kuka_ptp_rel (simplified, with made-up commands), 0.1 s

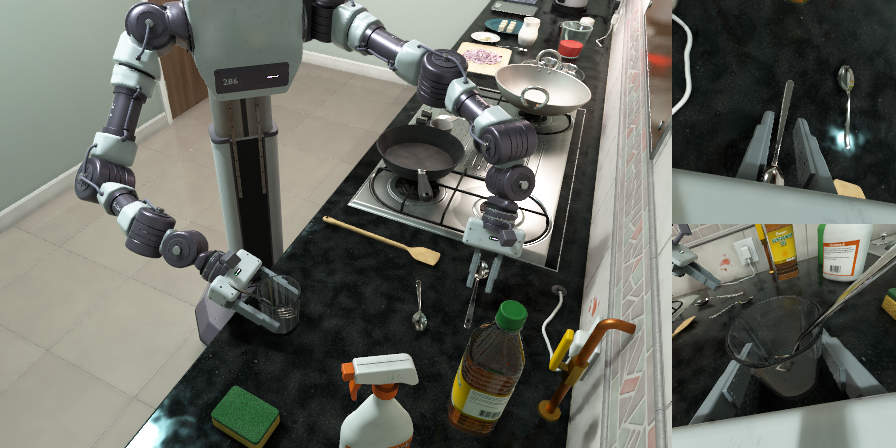R joints 33 30 -35 85 -33 -7 -139, 665 -72 46, 64 69 -34, 73 -68 0, 77. L joints 83 30 -94 31 -55 22 -124, 737 313 45, 39 -34 -86, -66 -76 0, 26. Torso joints 798. Camera 1248 -202 775, -71 28 -65, 34 94 3

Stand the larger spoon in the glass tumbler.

R: GRIP(67.0)
L: PTP_REL {A1 -0.15, A2 0.63, A3 0.80, A4 1.44, A5 -0.14, A6 -1.04, A7 0.29}
